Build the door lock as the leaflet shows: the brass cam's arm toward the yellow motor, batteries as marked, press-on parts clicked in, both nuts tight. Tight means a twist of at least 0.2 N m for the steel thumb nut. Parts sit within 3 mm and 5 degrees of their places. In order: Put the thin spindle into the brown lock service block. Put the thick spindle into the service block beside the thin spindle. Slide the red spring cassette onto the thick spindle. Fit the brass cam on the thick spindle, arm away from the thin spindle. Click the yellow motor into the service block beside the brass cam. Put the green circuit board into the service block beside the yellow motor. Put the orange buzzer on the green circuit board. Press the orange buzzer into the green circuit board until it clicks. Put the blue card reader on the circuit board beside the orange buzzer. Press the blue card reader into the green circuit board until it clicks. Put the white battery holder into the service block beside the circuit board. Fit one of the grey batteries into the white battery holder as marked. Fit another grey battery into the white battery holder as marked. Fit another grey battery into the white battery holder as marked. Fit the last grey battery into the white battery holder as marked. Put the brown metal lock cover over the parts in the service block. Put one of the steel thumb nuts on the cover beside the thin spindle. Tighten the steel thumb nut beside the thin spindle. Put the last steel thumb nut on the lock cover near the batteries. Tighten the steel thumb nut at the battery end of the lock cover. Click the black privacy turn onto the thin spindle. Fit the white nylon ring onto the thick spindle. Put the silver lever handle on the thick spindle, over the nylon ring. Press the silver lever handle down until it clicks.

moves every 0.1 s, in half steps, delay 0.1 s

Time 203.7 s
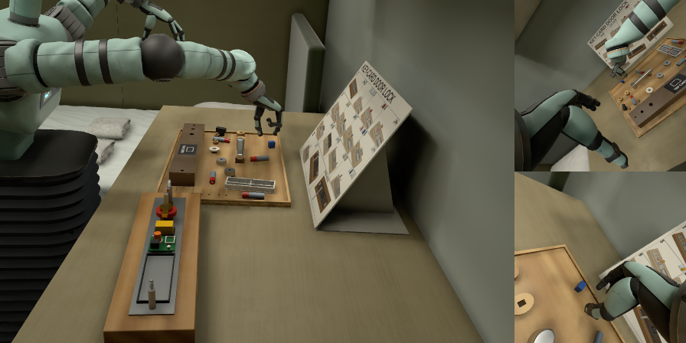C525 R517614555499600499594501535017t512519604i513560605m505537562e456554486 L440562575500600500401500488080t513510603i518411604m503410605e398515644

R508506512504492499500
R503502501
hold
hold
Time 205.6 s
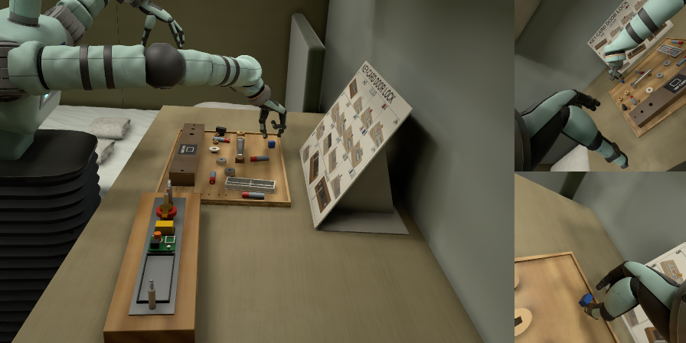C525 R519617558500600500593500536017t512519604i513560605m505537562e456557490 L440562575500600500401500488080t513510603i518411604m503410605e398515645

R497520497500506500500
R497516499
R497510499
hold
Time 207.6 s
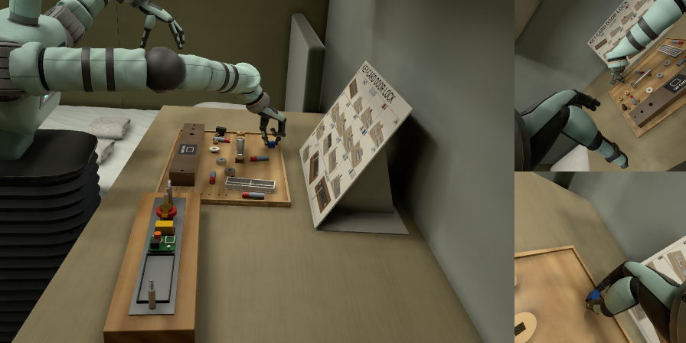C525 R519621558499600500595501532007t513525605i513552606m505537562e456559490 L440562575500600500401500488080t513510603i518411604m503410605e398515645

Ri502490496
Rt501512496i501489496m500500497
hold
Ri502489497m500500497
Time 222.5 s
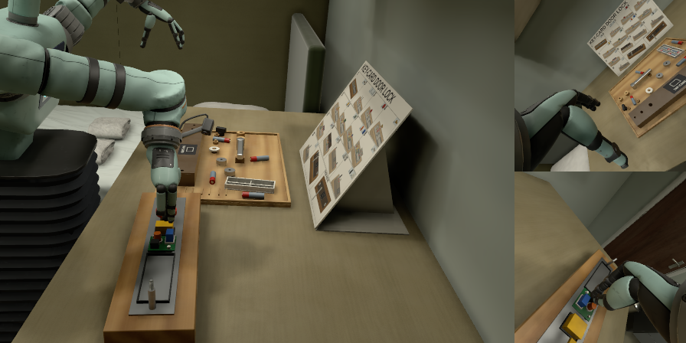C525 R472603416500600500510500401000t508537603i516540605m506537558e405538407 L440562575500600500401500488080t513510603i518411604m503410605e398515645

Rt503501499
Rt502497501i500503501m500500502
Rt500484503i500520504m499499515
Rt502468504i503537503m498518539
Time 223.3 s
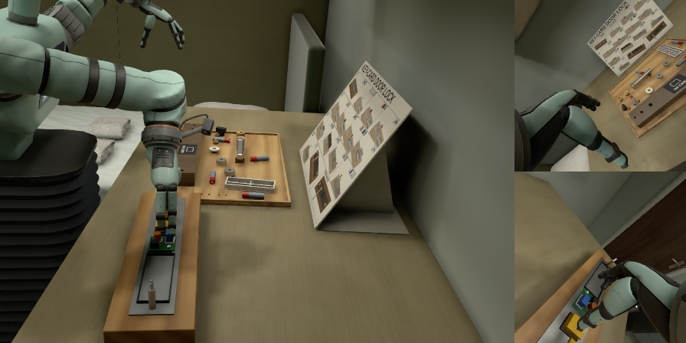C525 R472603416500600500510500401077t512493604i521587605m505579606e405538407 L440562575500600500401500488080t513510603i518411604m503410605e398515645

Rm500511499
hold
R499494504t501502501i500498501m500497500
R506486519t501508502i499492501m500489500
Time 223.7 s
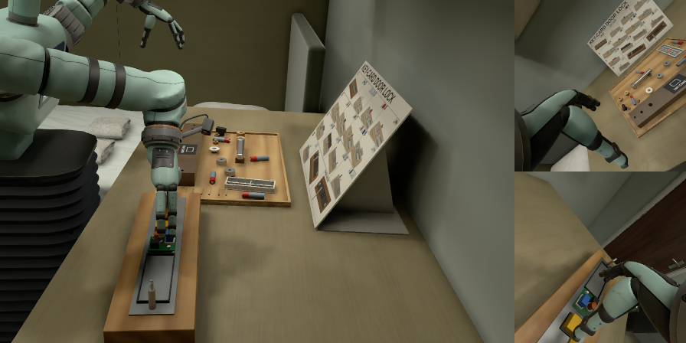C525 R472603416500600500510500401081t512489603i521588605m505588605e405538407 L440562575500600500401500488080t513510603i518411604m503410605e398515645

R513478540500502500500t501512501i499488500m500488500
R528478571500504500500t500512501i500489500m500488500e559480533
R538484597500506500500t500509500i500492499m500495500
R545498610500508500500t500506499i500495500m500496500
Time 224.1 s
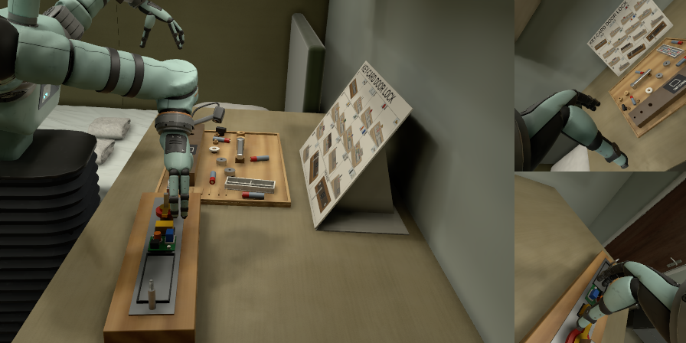C525 R478599430500600500507500400058t513503606i520574605m505574605e417534414 L440562574500600500401500488080t513510603i518411604m503410605e398516645

R546516613500508500500t500504498
R543524612500510500500t500501500i500496500m500495500
R543526612502510499500i500499500m500499500
R546526613502510499500t500501500i500501500
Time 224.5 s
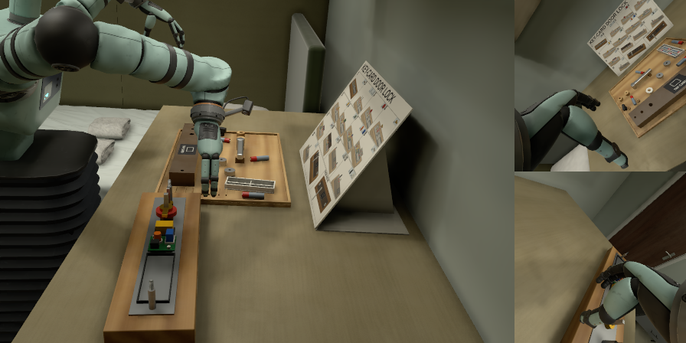C525 R489604455500600500500500400052t513506605i520570605m505570605e438535431 L440562575500600500401500488080t513510603i518411604m503410605e398515644

R546526613501510497500
R545526611501508497500i500501500
R544526608499508498500
R537528593500506500500
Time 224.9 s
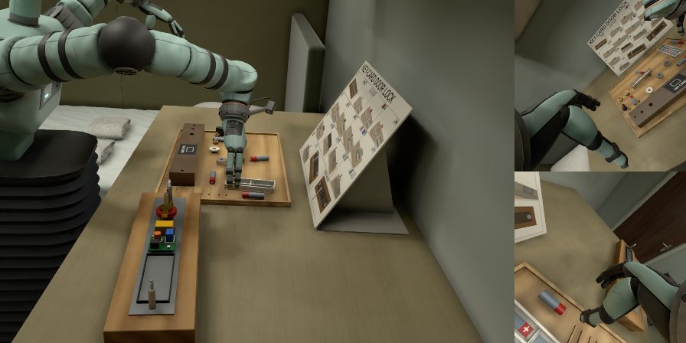C525 R500611480500600499492499400052t513507605i520572605m505572605e452542455 L440562575500600500401500488080t513510603i518411604m503410605e398515644

R529528575502504499500
R521520552
R514512529
R506504513501500497500
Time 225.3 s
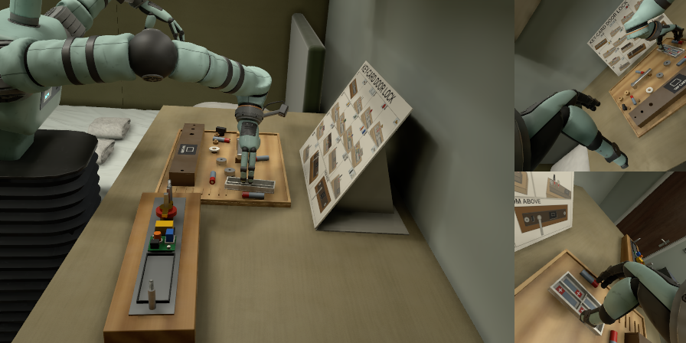C525 R505616493499600500490500400052t513507605i520572605m505572605e456548469 L440562575500600500401500488080t513510603i518411604m503410605e398515644

hold
R497498499
hold
hold
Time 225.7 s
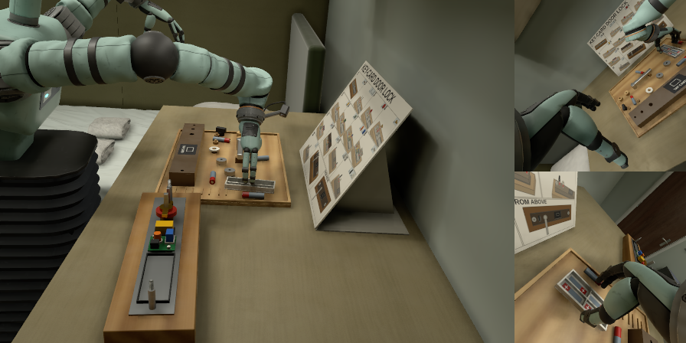C525 R505617494500600500490500401052t513507605i520572605m505572605e456548469 L440562575500600500401500488080t513510603i518411604m503410605e398515645

hold
R497496497
hold
R499496496
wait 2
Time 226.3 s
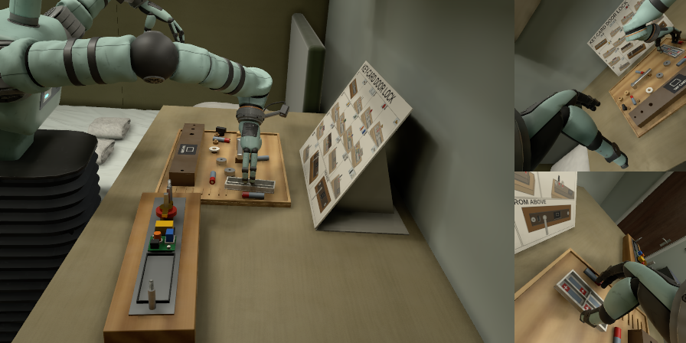C525 R505617493500600500490500400052t513507605i520572605m505572605e456548469 L440562575500600500401500488080t513510603i518411604m503410605e398515645

hold
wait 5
R496510499
R496524499498500501500
R497524499
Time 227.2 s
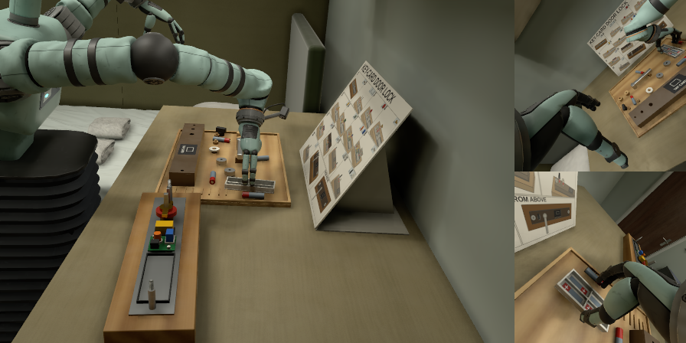C525 R505619493500600500490500401052t513507605i520572605m505572605e456550469 L440562575500600500401500488080t513510603i518411604m503410605e398515645

R498516501
R498506501
R497500499
hold
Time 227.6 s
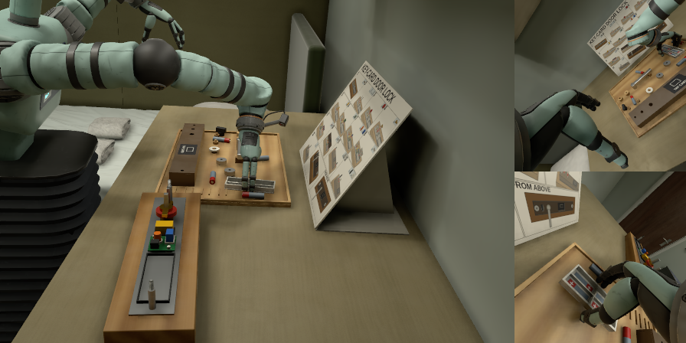C525 R505622493500600499490499400052t513507605i520572605m505572605e456552470 L440562575500600500401500488080t513510603i518411604m503410605e398515645

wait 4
Rt500505500i500495500m500495500
hold
Ri500495500m500495500
Rt500504500i500495500m500495500
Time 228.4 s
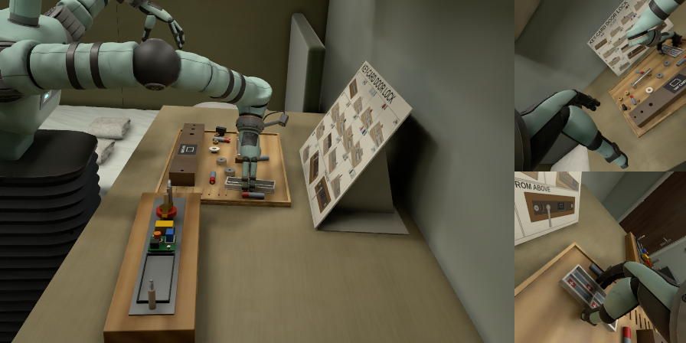C525 R505622493500600499490499401044t513511605i520567605m505567605e456552470 L440562575500600500401500488080t513510603i518411604m503410605e398515645

Rt500504500i500495500m500495500
Rt500504500i500495500m500495500
Rt500501500i501500500m501500500
Rt501510499i500497500m500496499
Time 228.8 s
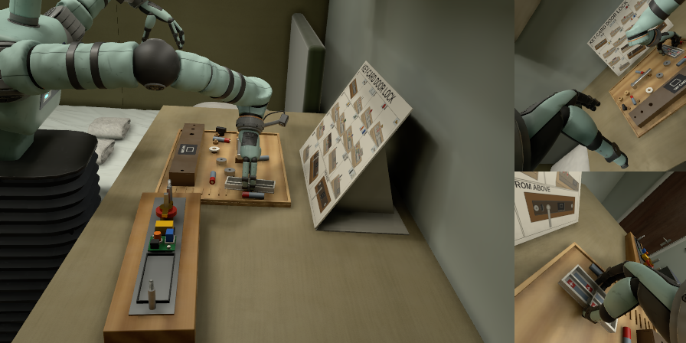C525 R505622493500600499490499401038t513512605i520563605m505563605e456552470 L440562575500600500401500488080t513510603i518411604m503410605e398515645

Rt501520496i499492499m500492498
Rt502525493i498488497m499489496
Rt502523494m500488496
Rt502525494i499486497m500486496
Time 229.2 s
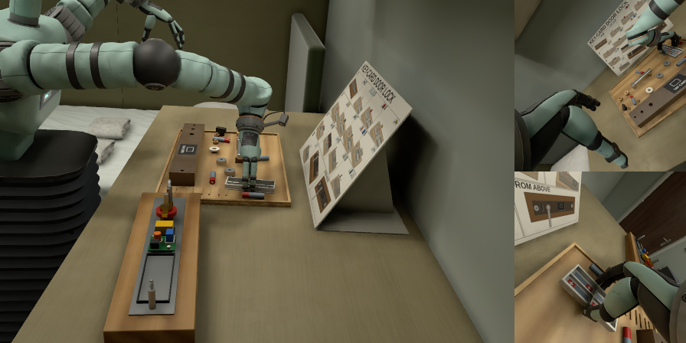C525 R505622493500600499490499401036t513515604i520563605m505563605e456552470 L440562575500600500401500488080t513510603i518411604m503410605e398515645

hold
Rt502525493
hold
hold
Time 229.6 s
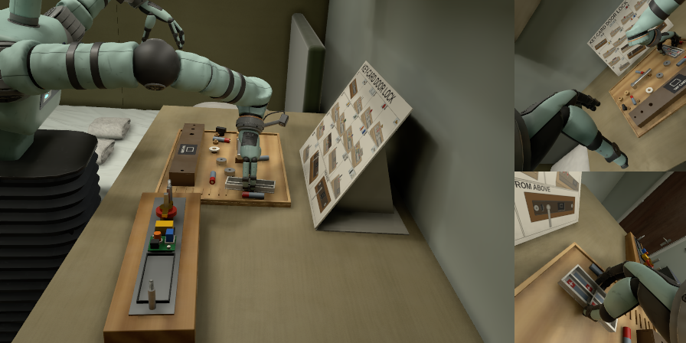C525 R505622493500600499490499401035t513515605i520562605m506563605e456552470 L440562575500600500401500488080t513510603i518411604m503410605e398515645

Rt503526493
hold
Rt502525493m499487496
hold
Rt501526493
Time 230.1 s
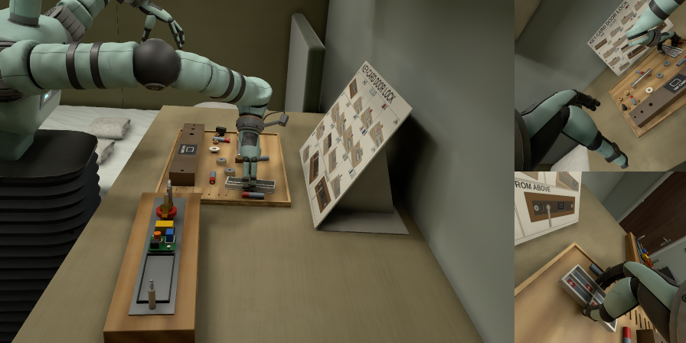C525 R505622493500600499490499401035t513515605i520562605m506562605e456552470 L440562575500600500401500488080t513510603i518411604m503410605e398515645

Rt500526493
hold
hold
hold
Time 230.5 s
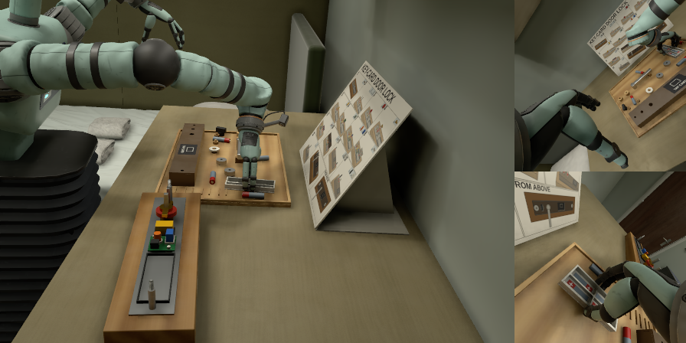C525 R505622493500600499490499401035t512515604i520562605m506563605e456552470 L440562575500600500401500488080t513510603i518411604m503410605e398515645

R497482499
R497468499
R497464499
R497470499
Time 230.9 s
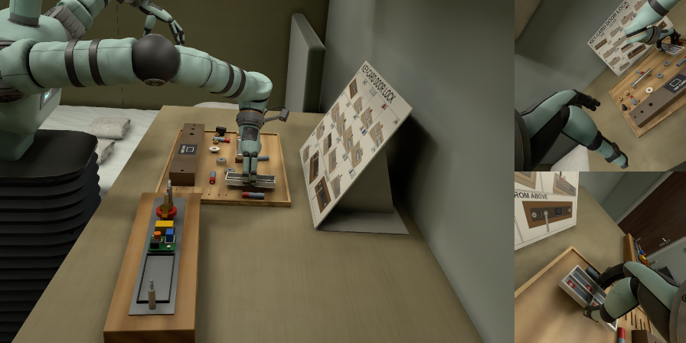C525 R505617493500600499490499400035t512515604i520562605m506563605e456548469 L440562575500600500401500488080t513510603i518411604m503410605e398515645

R497482499
R497492499
R497496499
hold
hold
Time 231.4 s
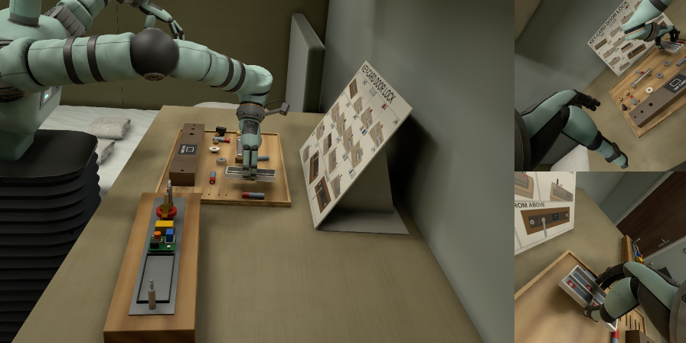C525 R505615493500600499490499401035t512515604i520562605m506563605e456547469 L440562575500600500401500488080t513510603i518411604m503410605e398515645

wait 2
R491488480500506500500e498504482
R483478455500512500500e493494460
R474468427500520500500
R466458404500530500500
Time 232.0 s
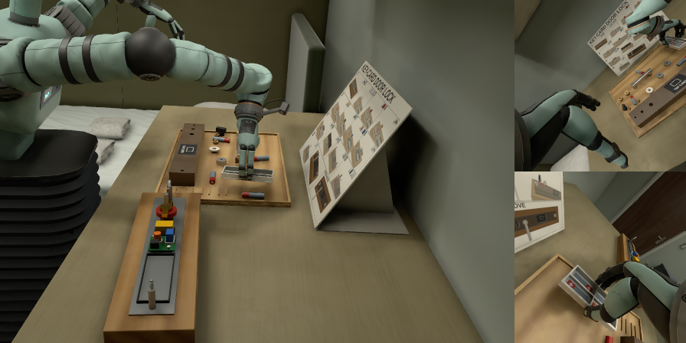C525 R502611484500600499481499402035t512515604i520562605m506563605e454544460 L440562575500600500401500488080t513510603i518411604m503410605e398515645

R462454392500540500500
R461450389500546500500
R461448389501550502500
R461448389499552503500
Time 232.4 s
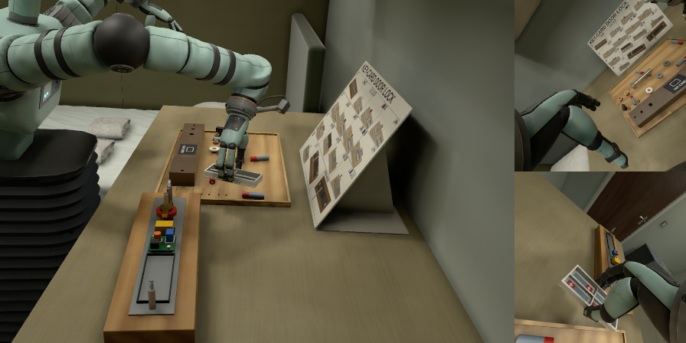C525 R494601460500600500450501413035t512515604i520562605m506563605e446537443 L440562575500600500401500488080t513510603i518411604m503410605e398515645

R461448389498552501500
R460446391498552501500
R459446389499552503500
R461448389501552502500
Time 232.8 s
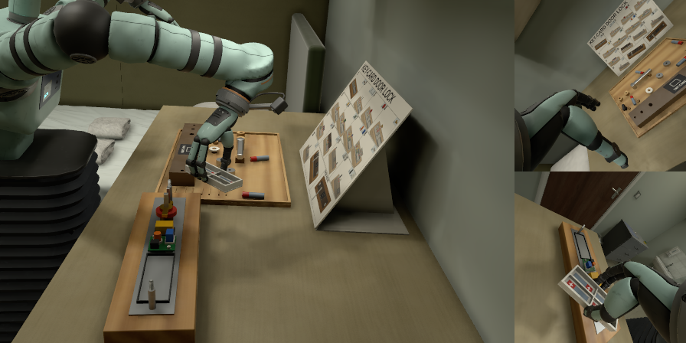C525 R486590435500600500420500440035t512515604i520562605m506563605e435531431 L440562575500600500401500488080t513510603i518411604m503410605e398515645

R461450389500552500500
R461460389498550501500
R463492394498546501500
R465528402498540501500
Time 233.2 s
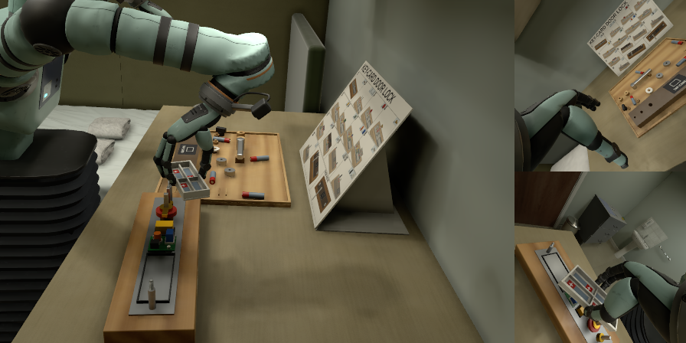C525 R478584411500600501404500473035t512515604i520562605m506563605e428530424 L440562575500600500401500488080t513510603i518411604m503410605e398515645

R471564419498530501500
R477588438498520501500
R481588454497512499500
R485574467497508499500e501552485
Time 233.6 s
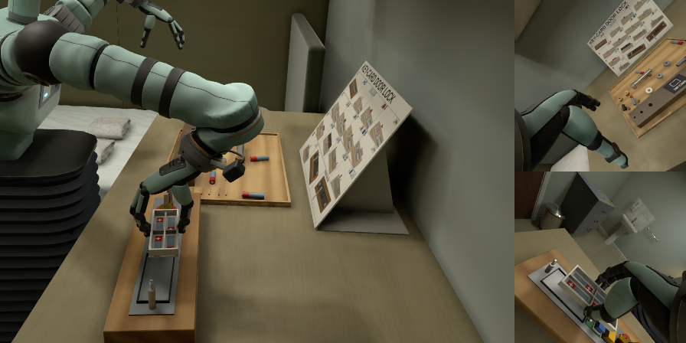C525 R473602396499600501400499490035t512515604i520562605m506563605e428541419 L441562574500600500401500488080t513510603i518411604m503410605e398515645

R489550478
R492528488499504498500
R495510497499502498500
hold
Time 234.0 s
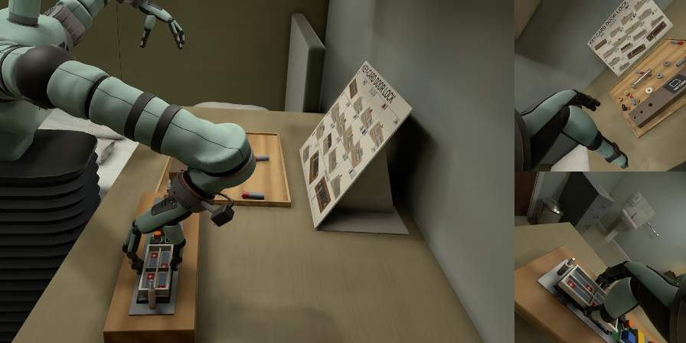C525 R471611392499600500400500493035t512515604i520562605m506563605e428547417 L440562575500600500401500488080t513510603i518411604m503410605e398515645

hold
hold
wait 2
R497494505
hold
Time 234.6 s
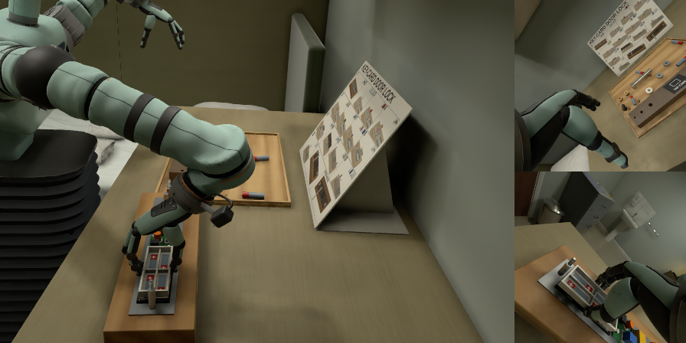C525 R471611393500600500400500493035t512515604i520562605m506563605e428547417 L440562575500600500401500488080t513510603i518411604m503410605e398515645

hold
R497496503
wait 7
R496498501501502502500
R496502501
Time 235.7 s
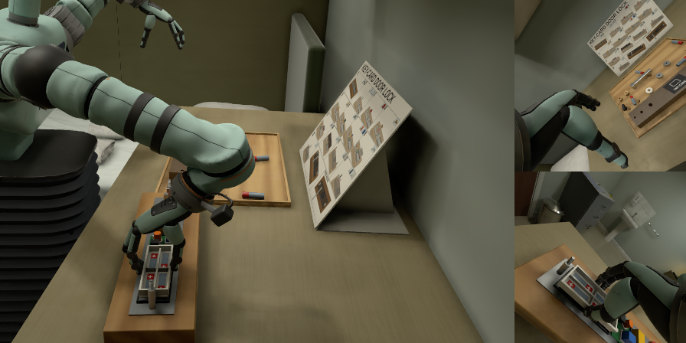C525 R471610393499600500400499493035t512515604i520562605m506563605e428547418 L440562575500600500401500488080t513510603i518411604m503410605e398515645

R499504503
R499504503
R496504501
hold
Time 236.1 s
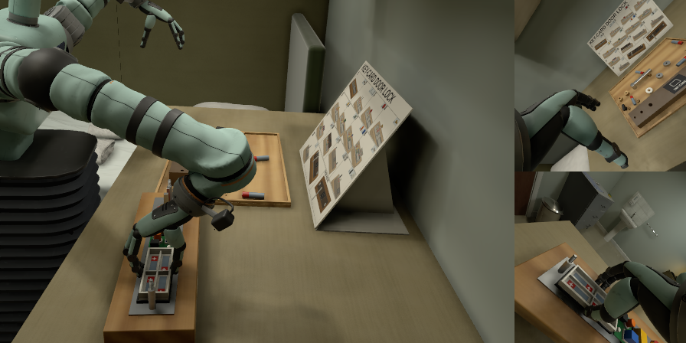C525 R471612393499600500400499494035t512515604i520562605m506563605e429548418 L440562575500600500401500488080t513510603i518411604m503410605e398515645

R496500501t505525493m500492498
hold
hold
hold
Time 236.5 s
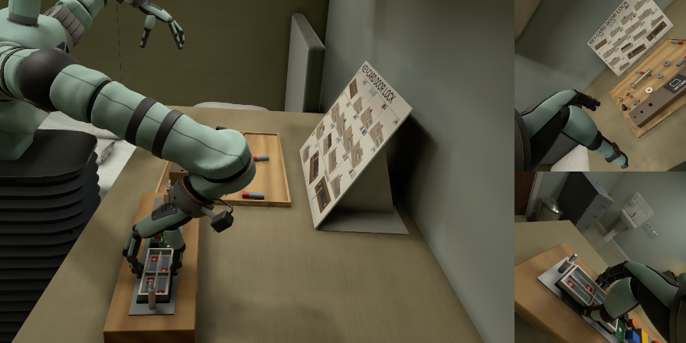C525 R471612393499600501400499494035t513515604i521562605m506563605e429548418 L440562575500600500401500488080t513510603i518411604m503410605e398515645

hold
Rm499495499
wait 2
Rt502513498i499493499m500497500
Rt500499500i500499500m500499500
Rt500499500i500501500m500501500
Rt500499500i500502500m500502500
Rt500499500i500503500m500503501
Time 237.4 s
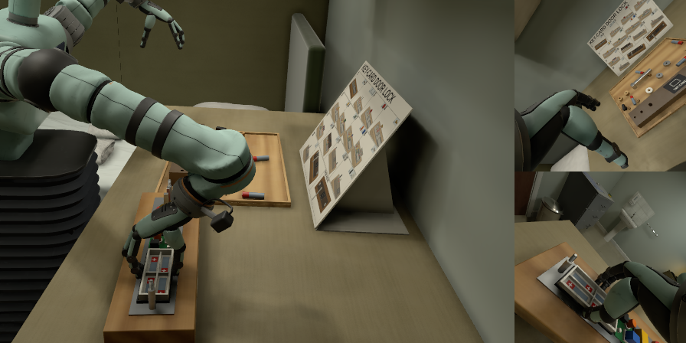C525 R471613393499600501400499494040t512512605i521564605m506564605e429548418 L440562575500600500401500488080t513510603i518411604m503410605e398515645

Rt501498500i500503500m500503500
Rt501495500i500506500m500506500
Ri500504500m500504500
Rt500498500m500502500
Rt499500500
